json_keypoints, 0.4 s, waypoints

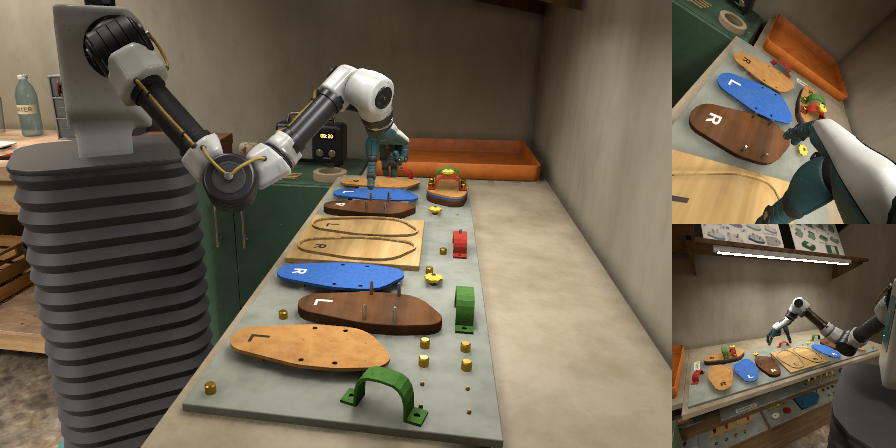R 513 -313 123, 0 0 -100, 75 66 1, 96, tips 15 -12 123, 23 106 124, 6 106 125, -10 40 66, -21 39 60. Base. Camera -57 -1359 429, 38 86 -33, 91 -41 -1
{"arm": {"points": [512.7, -313.9, 243.3, 469.5, -351.6, 123.0, 556.9, -275.3, 123.7], "thumb": [15.0, -12.3, 123.0], "index": [23.2, 105.5, 124.3], "middle": [6.1, 106.3, 125.3], "ring": [-9.9, 40.0, 66.3], "little": [-21.1, 39.0, 59.9]}, "base": [0.0, 0.0, 0.000]}

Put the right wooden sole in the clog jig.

{"arm": {"points": [515.5, -211.0, 178.8, 485.0, -258.6, 58.1, 548.1, -161.3, 59.5], "thumb": [14.9, -12.0, 123.1], "index": [22.6, 105.6, 124.3], "middle": [5.4, 106.3, 125.3], "ring": [-10.0, 40.3, 66.2], "little": [-21.4, 39.2, 60.2]}}
